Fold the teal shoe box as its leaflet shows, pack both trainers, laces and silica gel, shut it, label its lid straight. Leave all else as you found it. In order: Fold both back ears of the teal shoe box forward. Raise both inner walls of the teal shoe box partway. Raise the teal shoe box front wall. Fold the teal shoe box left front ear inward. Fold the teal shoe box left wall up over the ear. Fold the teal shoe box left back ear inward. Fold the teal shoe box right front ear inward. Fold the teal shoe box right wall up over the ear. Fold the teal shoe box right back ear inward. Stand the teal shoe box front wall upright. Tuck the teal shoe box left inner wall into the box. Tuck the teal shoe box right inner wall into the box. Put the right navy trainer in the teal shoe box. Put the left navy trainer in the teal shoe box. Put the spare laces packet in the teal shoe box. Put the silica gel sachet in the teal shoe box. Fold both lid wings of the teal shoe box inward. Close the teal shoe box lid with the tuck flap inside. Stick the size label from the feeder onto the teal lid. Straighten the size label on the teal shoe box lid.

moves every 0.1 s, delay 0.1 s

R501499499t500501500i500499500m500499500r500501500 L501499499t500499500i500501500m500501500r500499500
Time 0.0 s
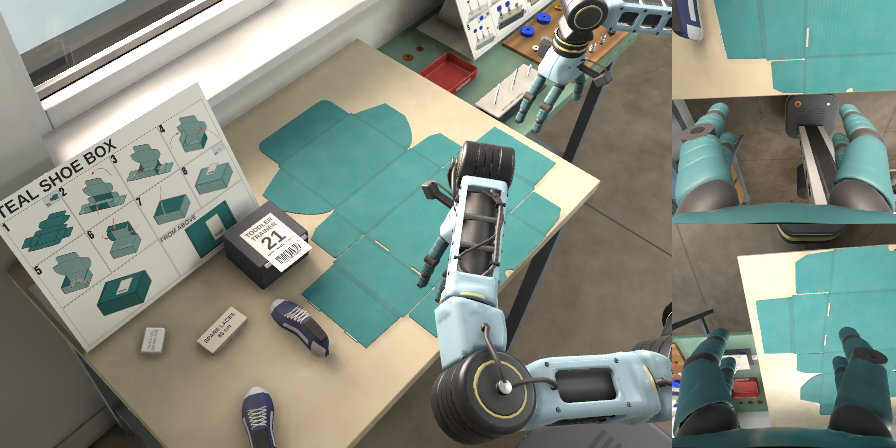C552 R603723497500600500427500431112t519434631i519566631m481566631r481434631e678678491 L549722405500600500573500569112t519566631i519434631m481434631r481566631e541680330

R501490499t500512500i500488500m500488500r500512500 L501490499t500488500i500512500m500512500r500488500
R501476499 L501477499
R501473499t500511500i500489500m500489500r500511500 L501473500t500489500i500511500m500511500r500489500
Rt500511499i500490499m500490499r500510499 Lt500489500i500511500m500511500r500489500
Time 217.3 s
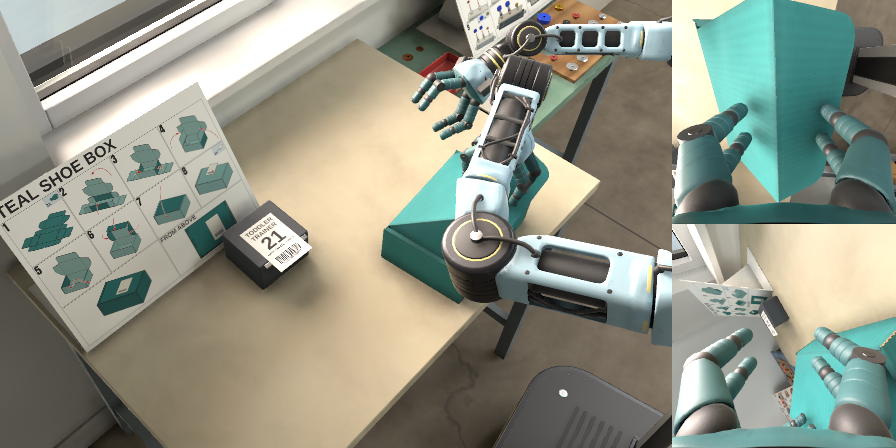C552 R545728494426553459560579494064t518460631i519540631m481540631r481460631e665693506 L570723449500600500579500439076t518546631i519454631m481454631r481546631e547679377

R478520483522471489500
R485527483523472489500
R491533483524473489500
R497540483525474488500
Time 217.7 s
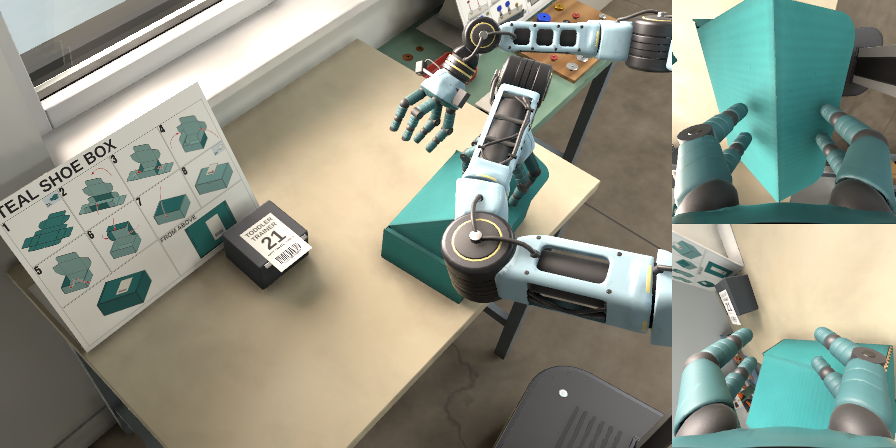C552 R539736489447571453564569532064t518460631i519540631m481540631r481460631e643689500 L570723449500600500579500439076t518546631i519454631m481454631r481546631e547679377

R503545484526476487500
R506539487522481489500
R506524492514490493500 Lr500499501
hold
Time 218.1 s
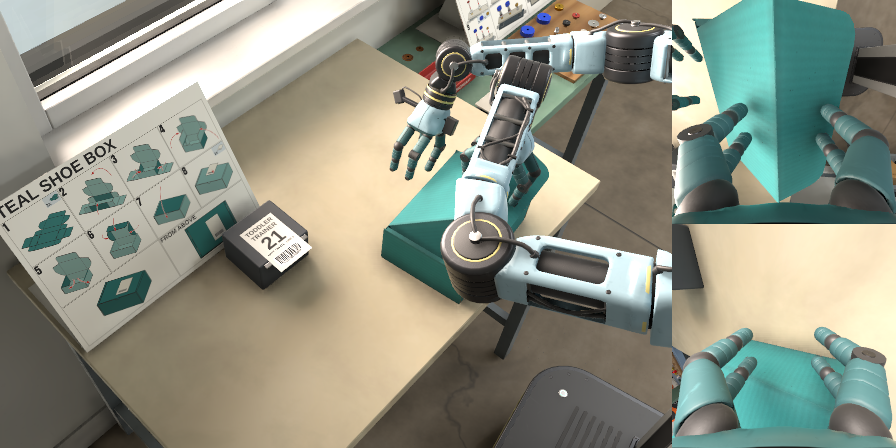C552 R539752484473590465556544570064t518460631i519540631m481540631r481460631e629687491 L570723449500600500579500439076t518546631i519454631m481454631r481546631e547679377

hold
Lr500499500
R501499499500500500500
hold
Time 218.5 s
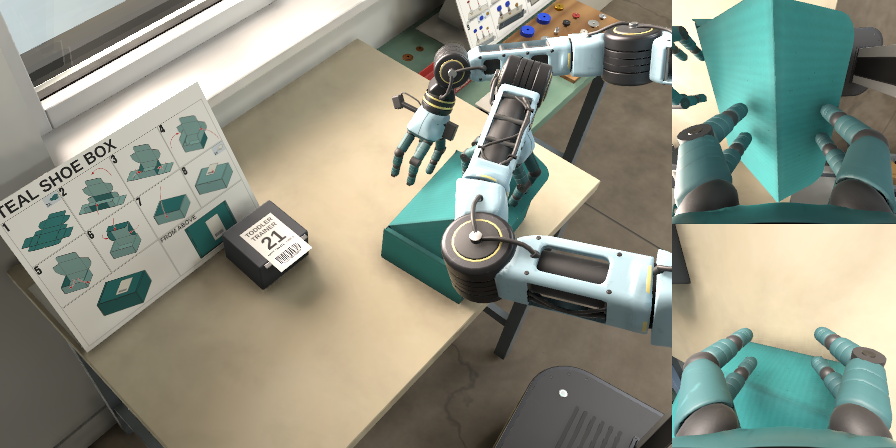C552 R540754484475591468556541572064t518460631i519540631m481540631r481460631e628687489 L570723449500600500579500439076t518546631i519454631m481454631r481546632e547679377

hold
R503502494 L500498500
R506505489 L499497501
R508508485 L499496501
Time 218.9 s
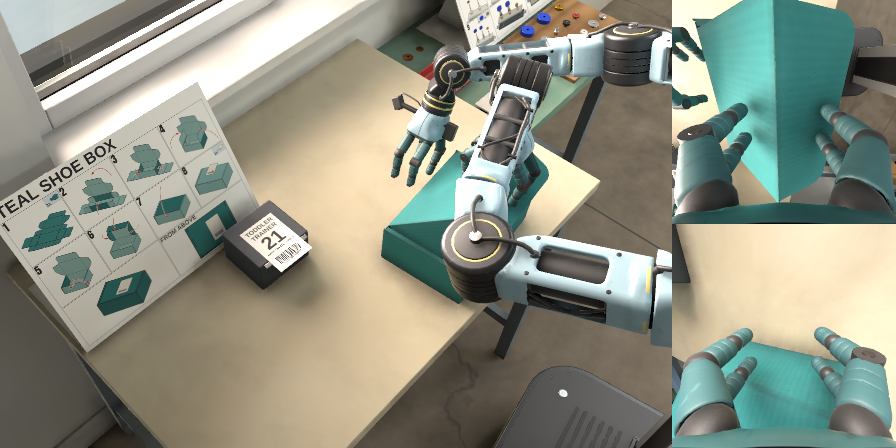C552 R540754483475591468556541572064t518460631i519540631m481540631r481460631e628687489 L570723449500600500579500439076t518546631i519454631m481454631r481546631e547679377

R508507485 L499498501
R505504489 L499508501
R503502494 L498519502501500502500
L497527502504501505500r500499499
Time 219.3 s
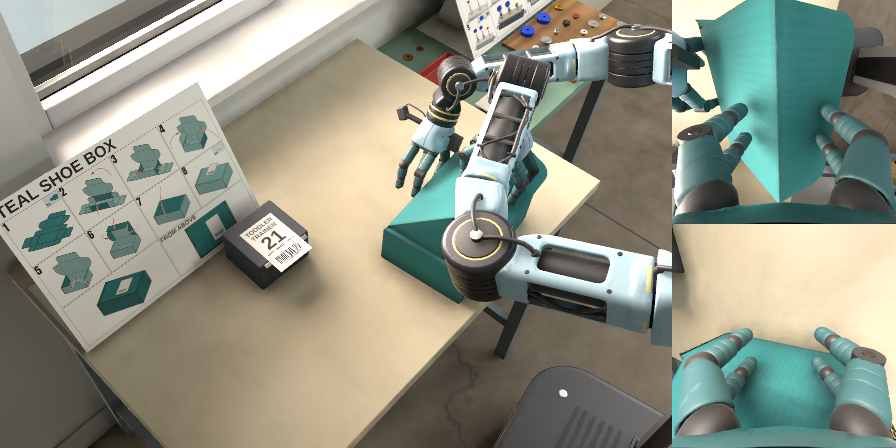C552 R542756479475591468556541572064t518460631i519540631m481540631r481460631e631689491 L569724450500600500579500439076t518546631i519454631m481454631r481546631e547679377

L497529502507501509500
L498530501510500512500
L500530500512500514500t500499500r500499500
L503527497511500514500
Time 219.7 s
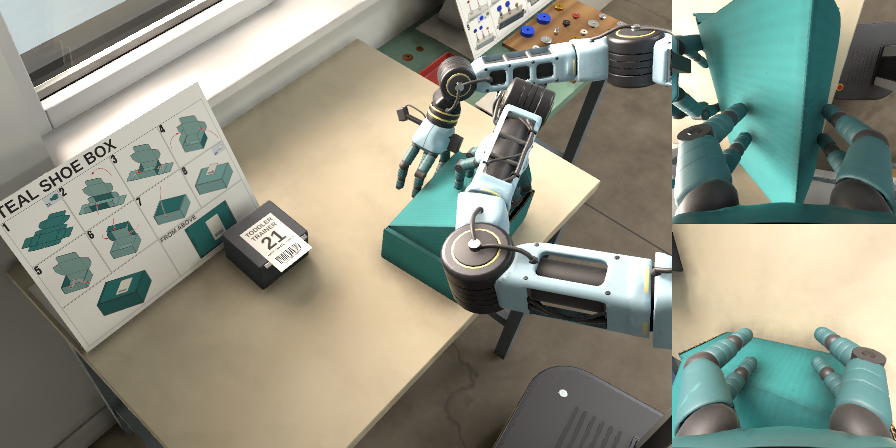C552 R542756478475591468556541572064t518460631i519540631m481540631r481460631e631689491 L568734451489599508578514439077t518547631i519454631m481454631r481547630e548683375

L507522494509500511500r500498501
L510516492502500502500
Rm500500501 L510512491495500492500t500498501i500501500r500497501
L508509493490500486500i500503500
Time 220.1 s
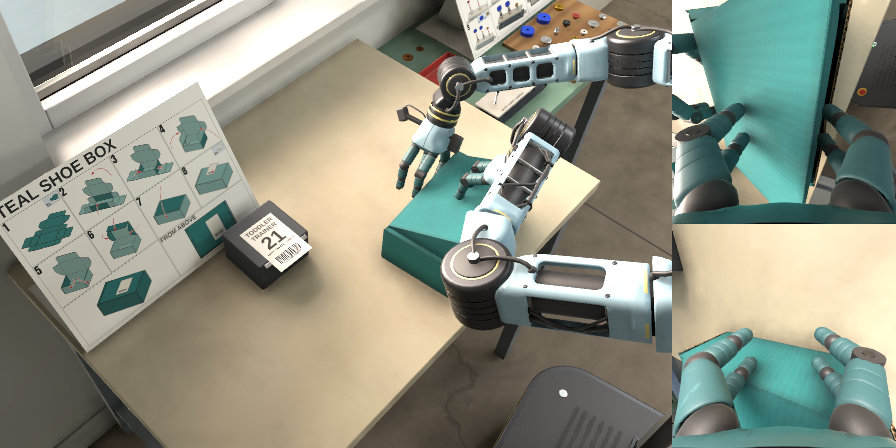C552 R542756478475591468556541572064t518460631i519540631m481540631r481460631e631689491 L570741450479597516576526441080t518547631i519451631m481451631r481547631e548687372

L506509495488500485500
L504511497489500487500t500496500i500508501m500509501r500493500
L504512498492500489500t500493500i500513501m500514501r500489500
L502509498495500493500t500501500i500502501m500503501r500502500
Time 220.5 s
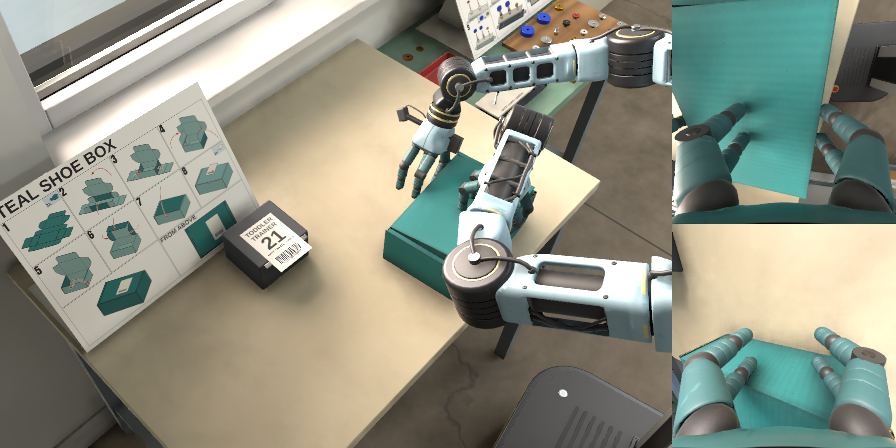C552 R542757478475591468556541572064t518460631i519540631m481540632r481460631e631689491 L572745448496600504579506439074t518543632i519453631m481453631r481543631e549688373

Lr500505500e501499503
Rm500500499 Li500496500m500497500r500507500
Lt500502499i500497499
Lm500497499
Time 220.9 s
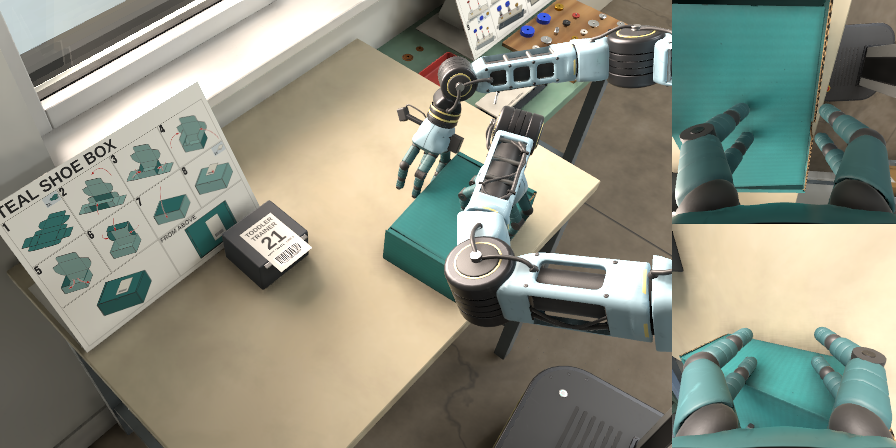C552 R542757478475591468556541572064t518460631i519540631m481540631r481460631e631689491 L572746448500600501579500438073t518545632i519455632m481456632r481545631e550689374

hold
hold
R496491503 L499486498t500494500i500506500m500505500r500495500
R494483509 L494473495501500502500t500487500i500513500m500513500r500489499
R498478520500499502500 L478471486504499505500t500487500i500513500
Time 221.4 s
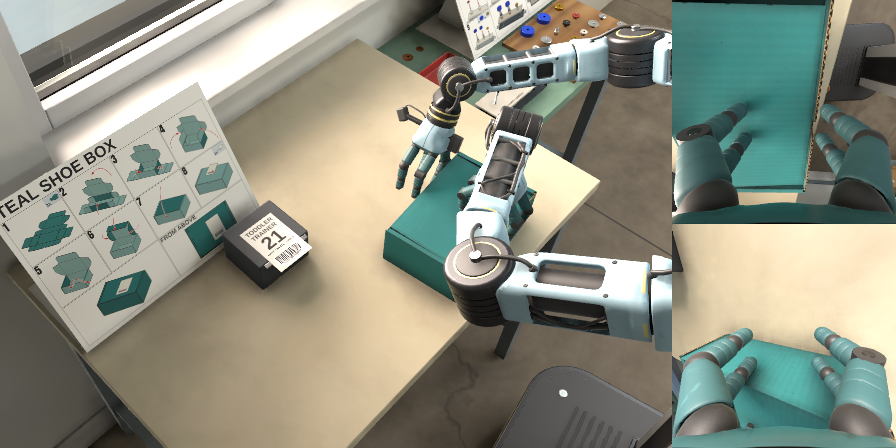C552 R542756479475591468556541572064t518460631i519540631m481540631r481460631e630689491 L572746448500600500579500439073t518544631i519455631m481455631r481545631e549688374

R508479528499498504500 L460480476507497509500t500488500i500512500m500512500r500489500
R519482533498498506500 L448488469509496511500t500488500i500512500m500512500r500488500
R528485533497498506500 L443492468509495512500t500488500i500512500m500512500r500488500
R535487529496498505500 L443495467509495512500t500495500i500511500m500511500r500488500e490489448
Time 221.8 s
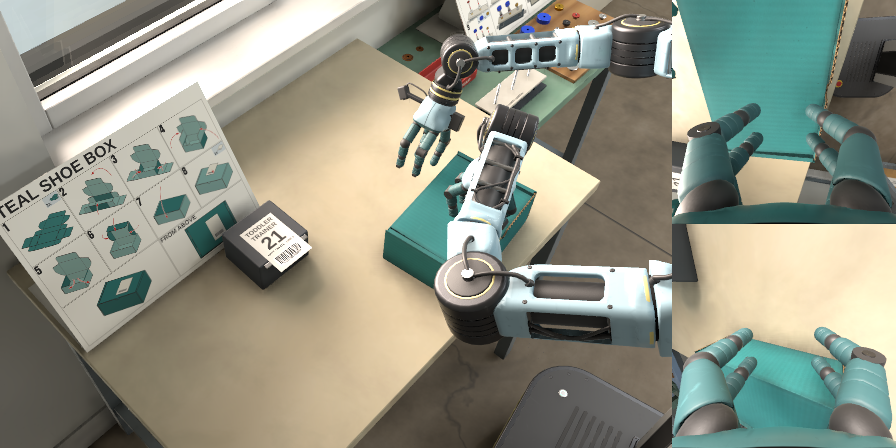C552 R543749488472590467553543573064t518460631i519540631m481540631r481460631e633686495 L560737441491599508580512441043t518528631i519469631m481469631r481532631e544684363

R540488524496498505500 L443498468509495513500t500496500i500505500m500505500r500495500e494489449
R543488518496498504500 L443501468509496514500t500498500i500504500m500504500r500495500e498490449
R546489513496498503500 L442503468509496515500t500497499i500504499m500504499r500496499
R547490509495498502500 L443506467510496516500t500492497i500513496m500512496r500488496
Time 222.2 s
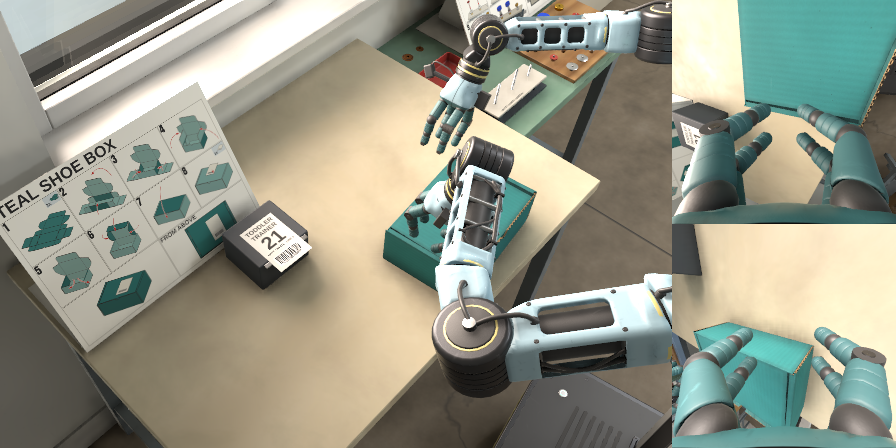C552 R556745497467587462549550572064t518460631i519540631m481540631r481460631e649687505 L539736430476595518580530448026t518521631i519479631m481479631r481522631e542681344

R548491506495499501500 L443508467512497518500t500498499i500503499m500503499r500497499
R548491504495499501500 L444511467513498520500t500495499i500508498m500508498r500492498
R548490503495499501500 L444513467514500522500t500504502i500494502m500495502r500504502
R547490504495499501500 L444513466514502523500
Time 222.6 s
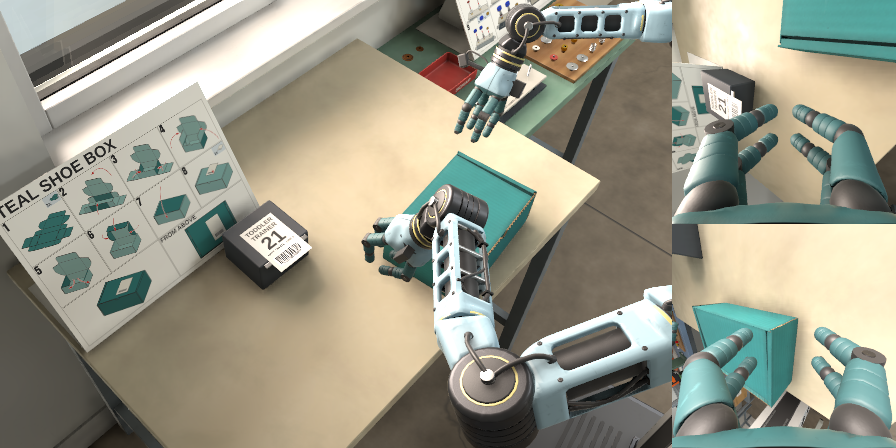C552 R572741500465584458547554570064t518460631i519540631m481540631r481460631e667685510 L518739419456585529573553457014t518516629i519486629m481486629r481515629e545679327

R548490504495499500500 L445513466514503523500
R548490504495499501500 L445513465513504521500r500503501
R548491504494499501500 L445513465512504519500
R547491504494499501500 L445512464510504516500e509504488
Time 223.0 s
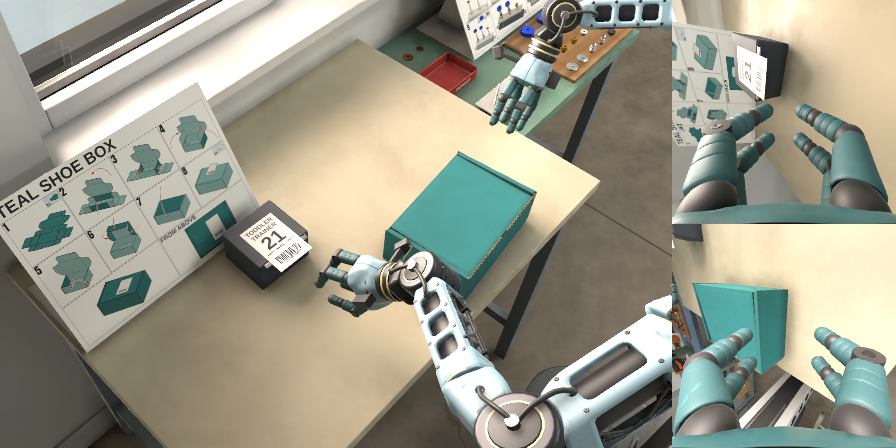C552 R589737502464581454545558567064t518460631i519540631m481540631r481460631e683681512 L497743407436564543555577466023t518520631i519481631m481481631r481519631e551680315

R545491503493499501500 L449511466508504514500m500499500e506507495
R531493502 L465509475
R516497501
R505500500 L496502496501500501500
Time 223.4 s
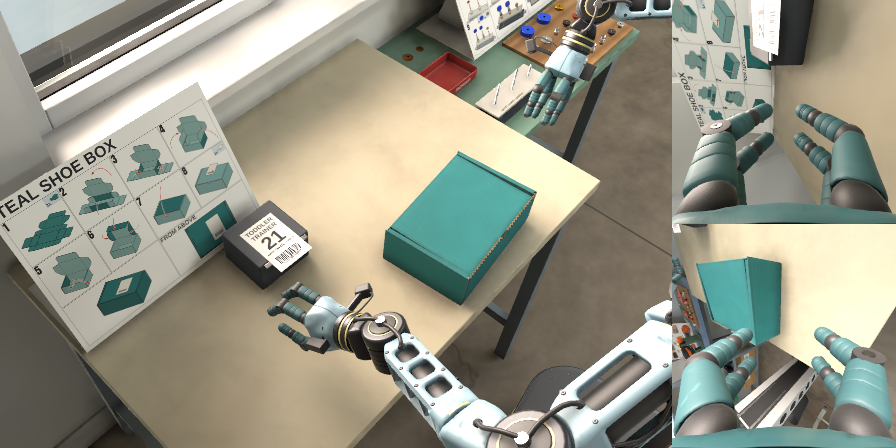C552 R604734503463577449544563564064t518460631i519540631m481540631r481460631e696675510 L479746396429548552539588472023t518520631i519480631m481481631r481519631e554681311

hold
hold
L501499500
hold
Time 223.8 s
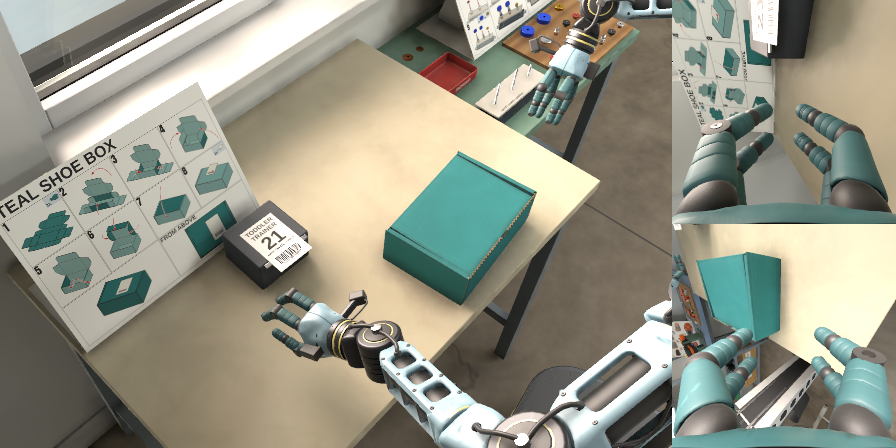C552 R605734503463577447544564563064t518460631i519540631m481540631r481460631e697675510 L478747395429547552538588473023t518520631i519480631m481480631r481519631e554682311

hold
L501499500
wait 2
B498499495
B493495481
B487491464
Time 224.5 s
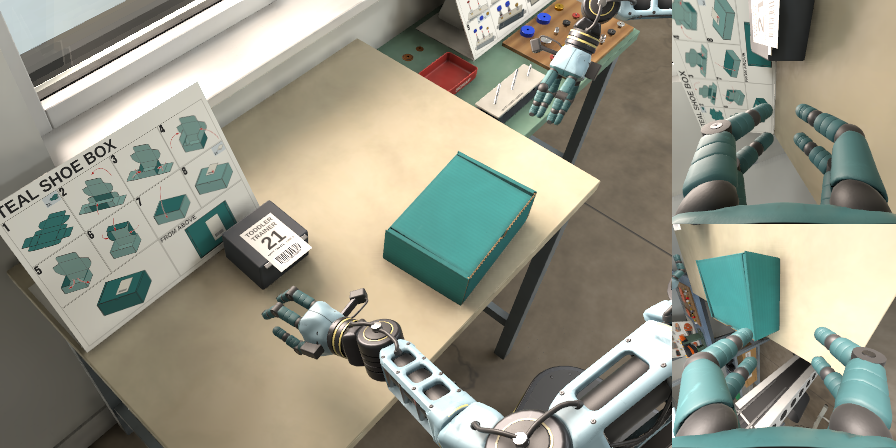C552 R606734504463577448545564563064t518460631i519540631m481540631r481460631e697675510 L479747397429547553538588472023t518520631i519480631m481480631r481519631e554682312

B482489453
B482489453
B487491464
L499501499 B494495483
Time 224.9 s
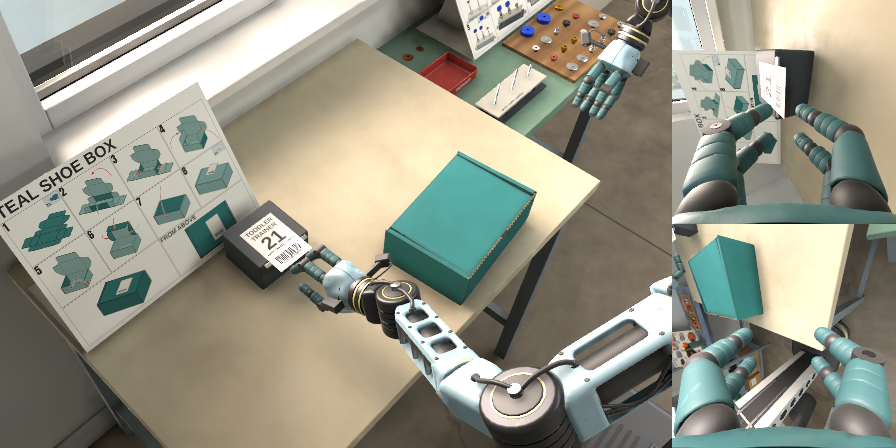C552 R631734509456577453552564556064t518460631i519540631m481540631r481460631e720674504 L491746419436547561534588468023t518520631i519480631m481480631r481519631e553681324

hold
hold
hold
hold
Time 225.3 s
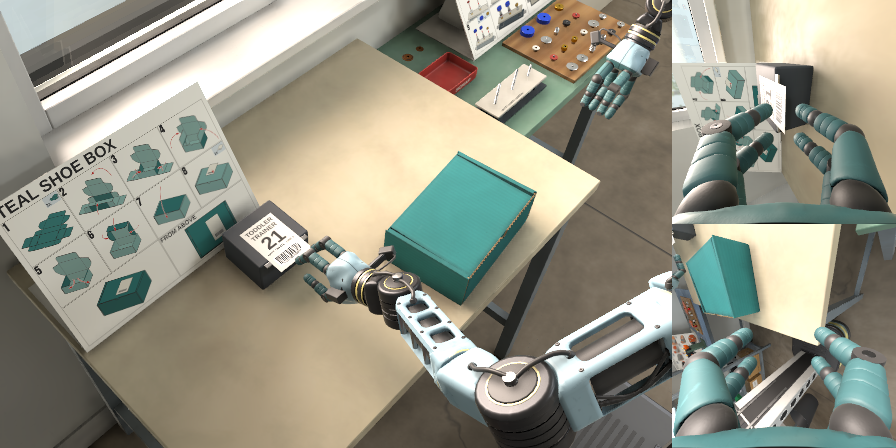C552 R632734509456577454553564556064t518460631i519540631m481540631r481460631e725675502 L491747422438547562534588467023t518520631i519480631m481480631r481519631e553682328

hold
hold
hold
hold
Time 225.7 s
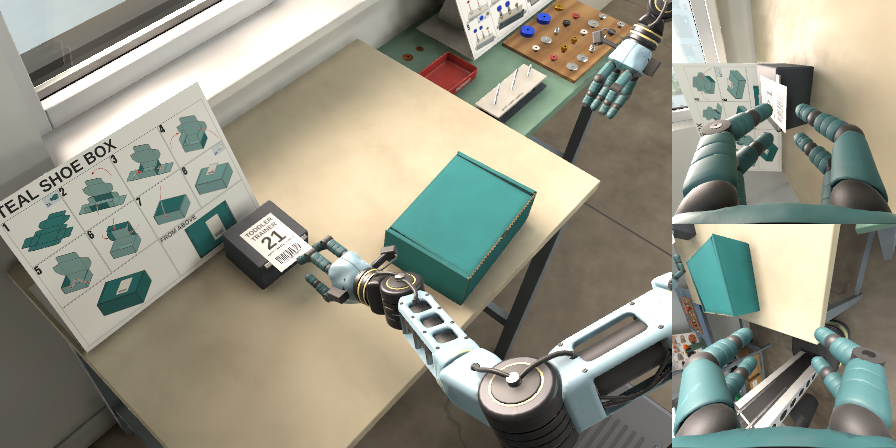C552 R633734509456577454553564556064t518460631i519540631m481540631r481460631e725675502 L492747422438547562533588467023t518520631i519480631m481480631r481519631e553682327

hold
hold
hold
L497504503505500505500
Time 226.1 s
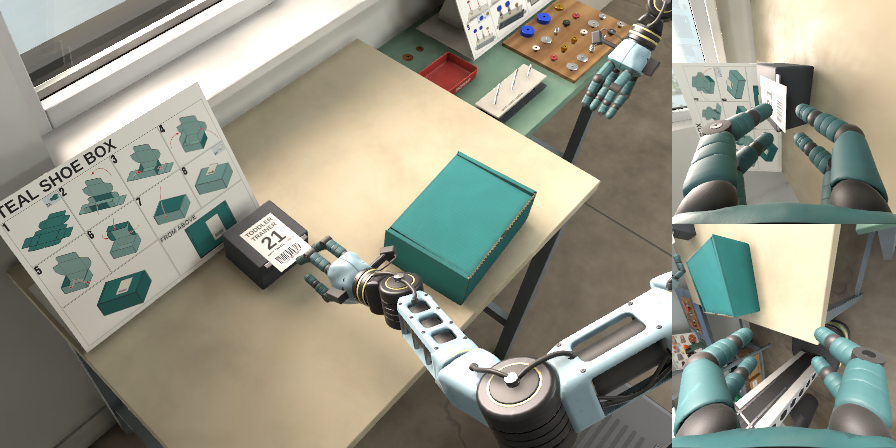C552 R633734509456577454553564556064t518460631i519540631m481540631r481460631e725675502 L491747421438547562533588467023t518520631i519480631m481480631r481519631e553682327

L493509507509500510500
L490514509512500513500
L489514509513500513500
L490511509510500510500
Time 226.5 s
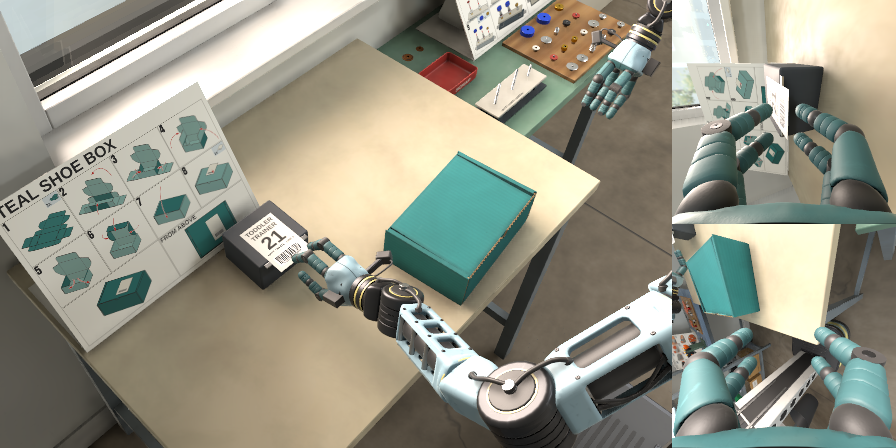C552 R633734509456577454553564556064t518460631i519540631m481540631r481460631e725675502 L488750424433533567523594476023t518520631i519480631m481480631r481519631e555689330

L491508509507500507500
L491504509504499504500
L491502509503499503500
L494500506
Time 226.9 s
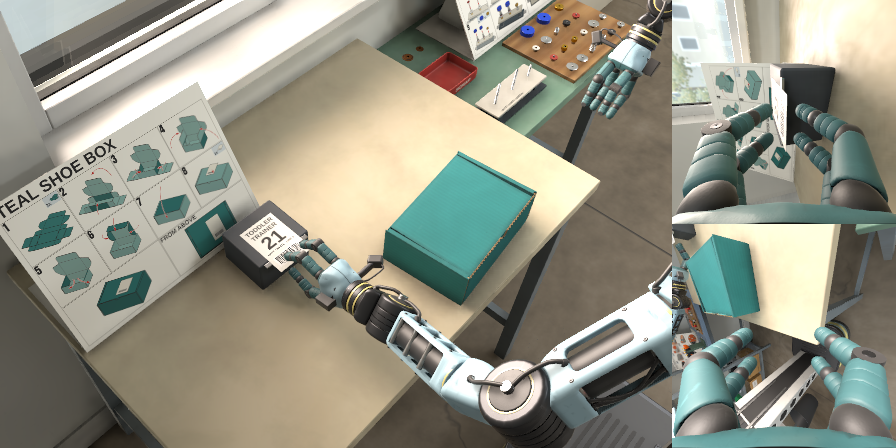C552 R633734509456577454553564556064t518460631i519540631m481540631r481460631e725675502 L485752428431522569516598484023t518520631i519480631m481480631r481519631e559699335

L497499503
L499499500
hold
hold
Lt500495500i500505500m500504500r500495500
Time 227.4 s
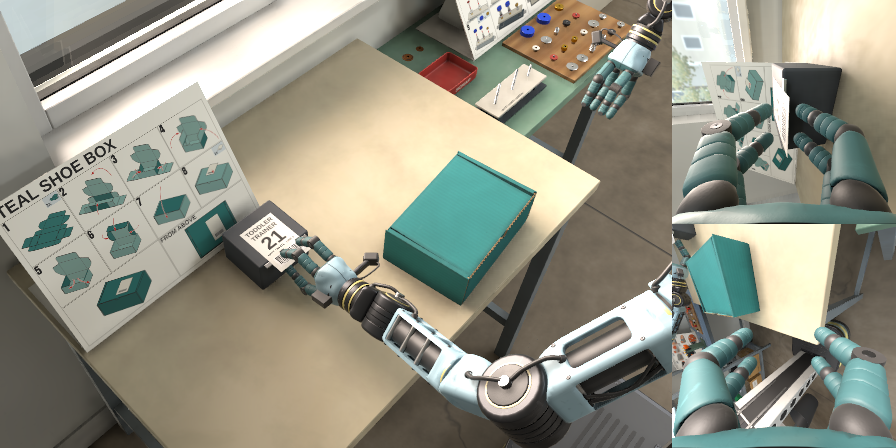C552 R633734509456577454553564556064t518460631i519540631m481540631r481460631e725675502 L483752429430521569514598485023t518520631i519480631m481480631r481519631e559700338

hold
Lt500495500m500504500r500495500
Lt500495500i500505500m500504500r500495500
Lt500495500i500505500m500504500r500495500
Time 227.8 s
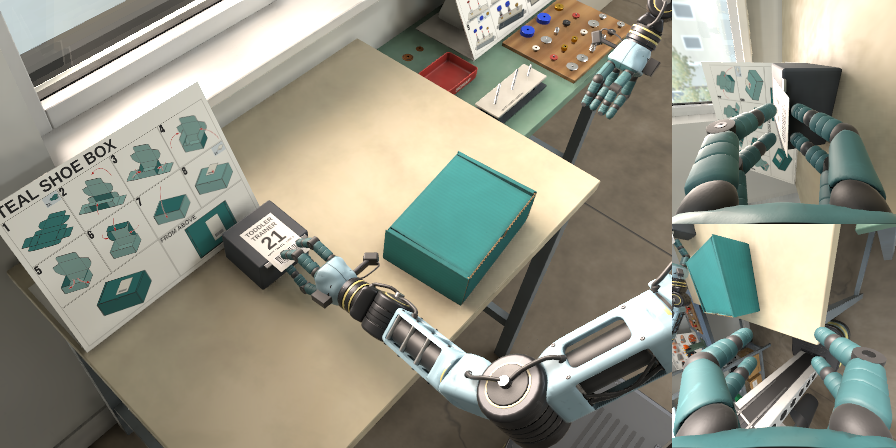C552 R633734509456577454553564556064t518460631i519540631m481540631r481460631e725675502 L483752429430521569514598485014t518515631i519485631m481484631r481515631e559700338

Lt500495500m500504500r500495500
Lt500495500i500505500m500504500r500495500
Lt500495500i500505500m500504500r500495500
Lt500495500i500505500m500504500r500495500
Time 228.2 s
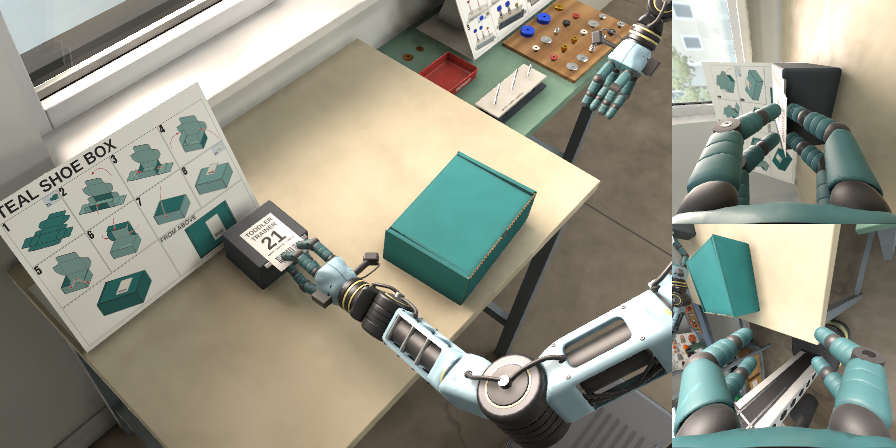C552 R633734509456577454553564556064t518460631i519540631m481540631r481460631e725675502 L483752429430521569514598485002t518508631i519490631m481488631r481509631e559700338

Li500505500m500504500r500496500
Li500500499m500504500
Li500503499m500501500r500498499
Lt500487493i500520490m500518491r500481490
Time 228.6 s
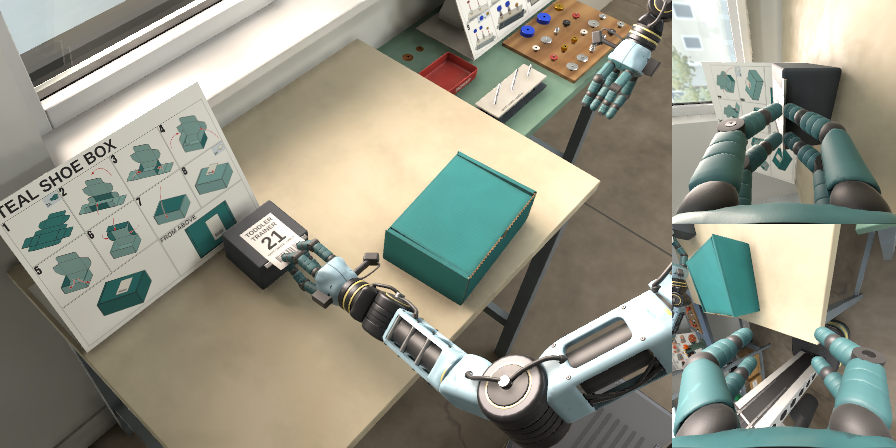C552 R633734509456577454553564556064t518460631i519540631m481540631r481460631e725675502 L483752429430521569514598485000t518506632i519491632m481491631r481506632e559700338

Lt500477485i500535476m500532477r500467476
Lt500470478i500542463m500541465r500459463
Lt500472479i500542464r500460464
Lm500539467r500461465
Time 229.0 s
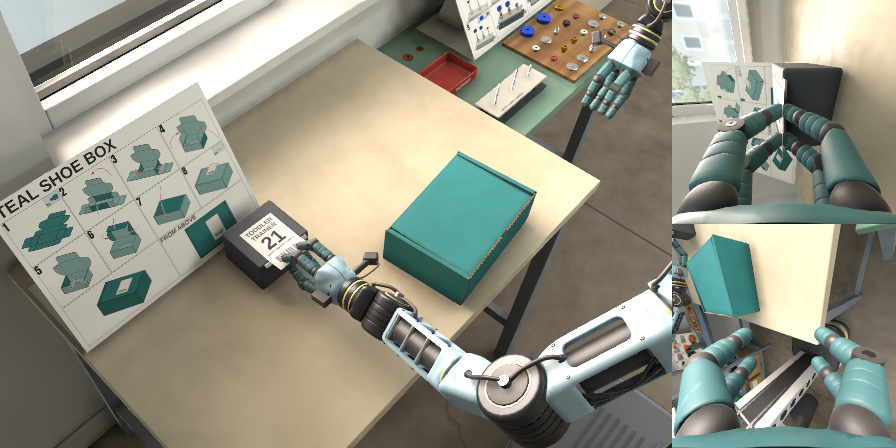C552 R633734509456577454553564556064t518460631i519540631m481540631r481460631e725675502 L483752429430520569514598486000t518503630i519494631m481493630r481503630e559700338

Lr500462466
Lt500473481
hold
R498499498t500506500i500494500m500494500r500506500 L502499498
R485497494501500500500t500512500i500488500m500488500r500512500 L505497495
R469495490502500499500t500512500i500488500m500488500r500512500 L508492492
R459493486504500499500t500501500i500498500m500498500r500502500 L512484488
R455493484505500499500t500509498i500485497m500485497r500515497 L511474488
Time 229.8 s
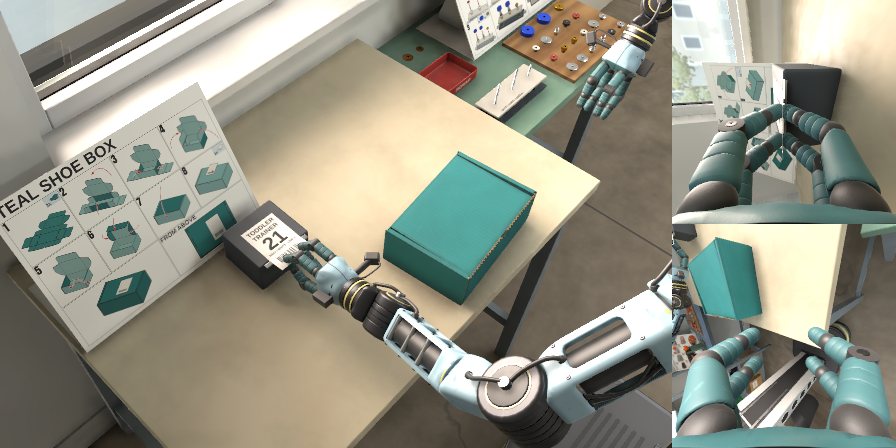C552 R628734508456577454553563556045t518470631i519531631m481531631r481469631e722676503 L484751428430521569515598485000t518503630i519494631m481494630r481503630e559700336

R454493484506500499500t500504500i500496500m500495500r500504500 L514466490
R454493485506500499500t500511498i500484496m500485497r500515496 L519460494
R454493485507501499500t500500501i500501500m500501501r500500501 L531461502501500500500
R455493485509501499500i500503501m500503501r500497501 L544465510e497480487
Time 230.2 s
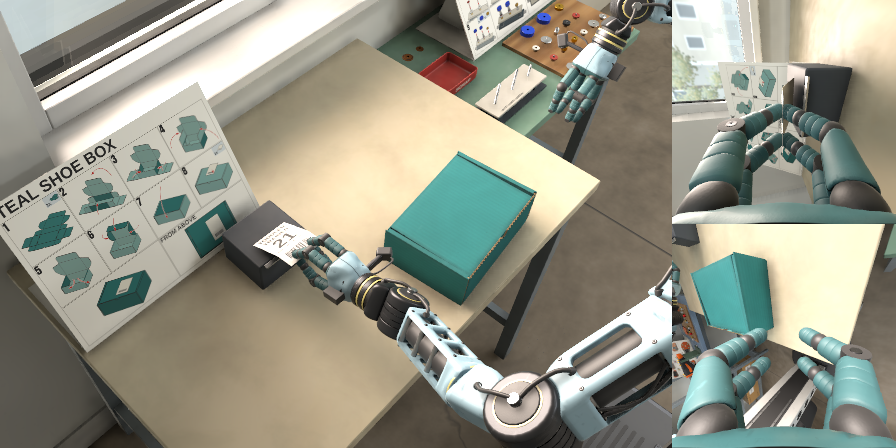C552 R612732502458581459554559560030t518476631i519522630m481522630r481477630e709681506 L489741425430521568515598485000t518503630i519494631m481494630r481503630e558692328

R455493484511501499500 L555474516e498489494
R455492484514501499500 L560482518500499501500e499498500
R455492483516501498500 L563489519
R455492483518501498500 L564492519500499500500
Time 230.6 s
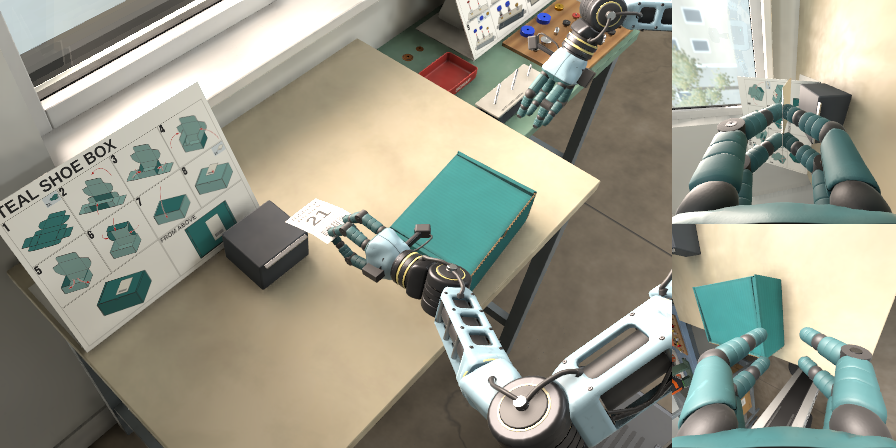C552 R596730497459586469556550566033t518475631i519524631m481525631r481475631e694683507 L506731429430521568515598486000t518503630i519494631m481494630r481503630e557687324

R455492483519501497500 L564494519
R455492483519501497500 L564494520500499500500
R455492483519501497500 L564494520499499499500
R455493483519501498500 L564493520499498499500e508532527
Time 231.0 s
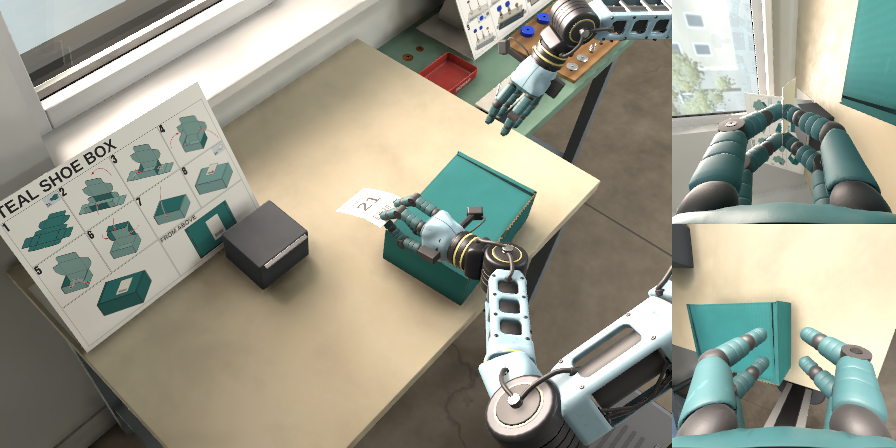C552 R579727492463592489558532575034t518475631i519525631m481525631r481475631e676681505 L528729436429521567515598486000t518503630i519494631m481494630r481503630e559693327

R455493484519501498500 L563493520498497498500e511534533
R455493484518502498500 L563495520497496497500e516537539
R455493483518502498500 L564498520495494494500e523540545
R458494484517502498500 L561501518494493492500e527538548
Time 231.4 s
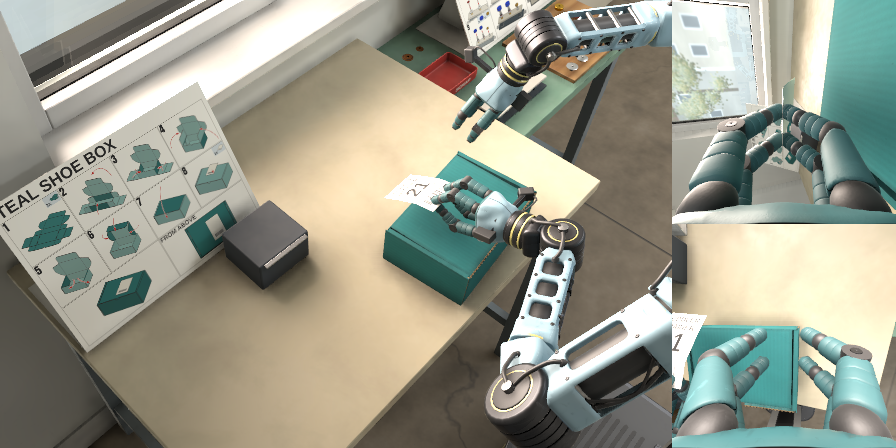C552 R563725486466594510559513579034t518475631i519525631m481525631r481475631e656677497 L550727444427525564518597484000t518503630i519494631m481494630r481503630e563705338

R472495489512501499500 L543502512495495493500
R487497494
hold
L502500500499500500500
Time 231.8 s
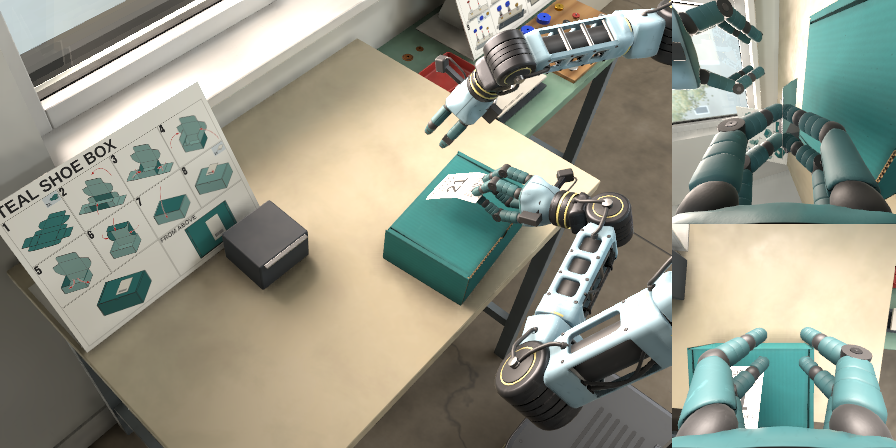C552 R551723482469592524561500579034t518475631i519525631m481525631r481475631e643673487 L566728448426534558527594480000t518503630i519494631m481494630r481503630e570715351

hold
hold
Lt500474482m500539466
hold
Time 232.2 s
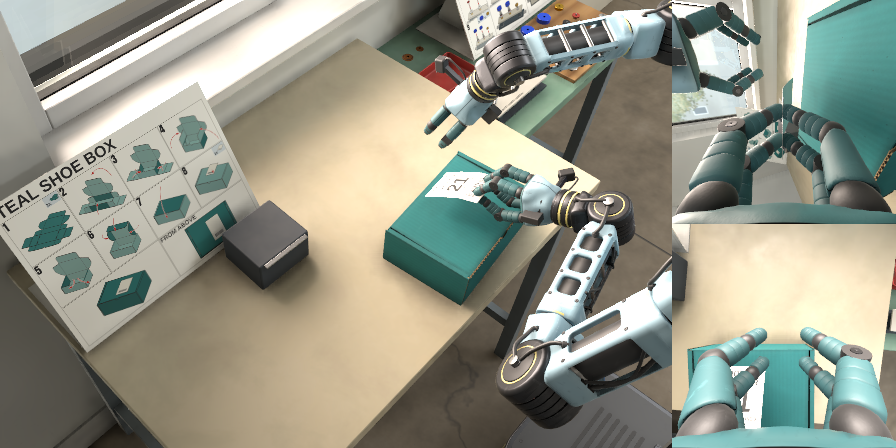C552 R551723482468592525561500579034t518475631i519525631m481525631r481475631e643673487 L567728449426535557527594479000t518503630i519494631m481494630r481503630e570715351

R502499500
hold
R502499500
R502499500
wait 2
R496505490 L501506500498500498500
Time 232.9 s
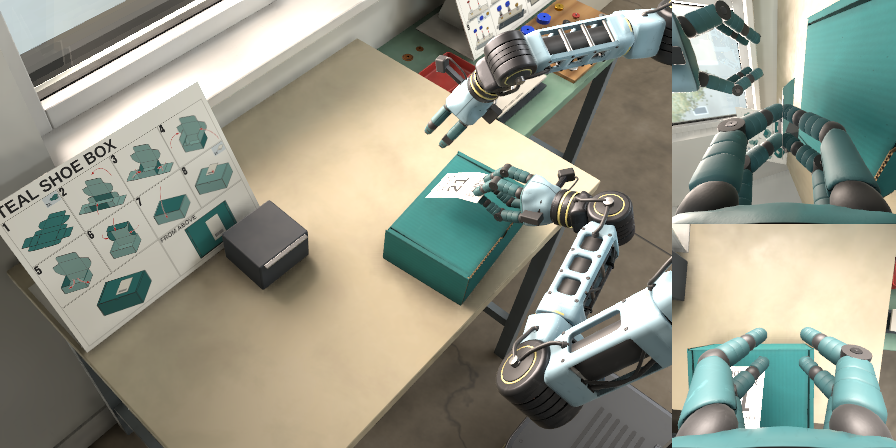C552 R551723482468592525561500579034t518475631i519525631m481525631r481475631e643673487 L566728449426535557527594479000t518503630i519494631m481494630r481503630e570715351

R490510479 L500512500496500495500
R487514472 L500516500496501494500
R488515472 L500515499497501495500
R492516473500501501500 L502513499498500497500
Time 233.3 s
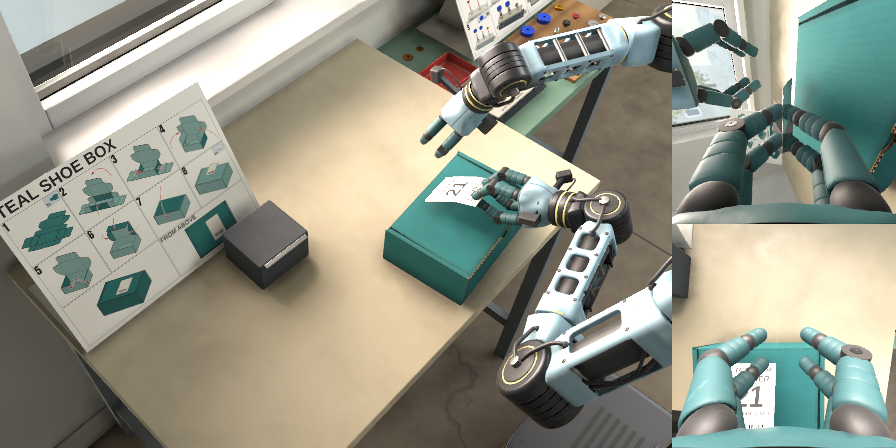C552 R548726477469592525561500579034t518475631i519525631m481525631r481475631e640674483 L566731449427540556531592476000t518503630i519494631m481494630r481503630e570716351

R497518474 L504512498498500498500
R502520475500500501500 L506512498498500498500
R505522478 L507513496497500496500
R509523482 L507514496495500494500
